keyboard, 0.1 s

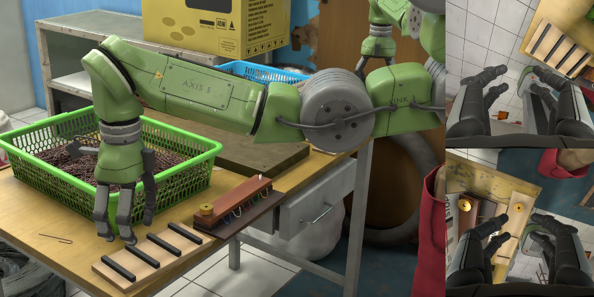R 433 508 1566, -1 100 -1, 94 0 -33, 36, tips 19 -26 147, 18 27 146, -18 26 146, -18 -25 147. L -150 471 762, 0 100 0, 28 0 96, 41, tips 18 29 147, 18 -29 147, -18 -28 147, -18 28 147. Base. Camera 621, 0 41 91, 100 1 0

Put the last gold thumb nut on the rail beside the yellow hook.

R> f4 x1 L> x1
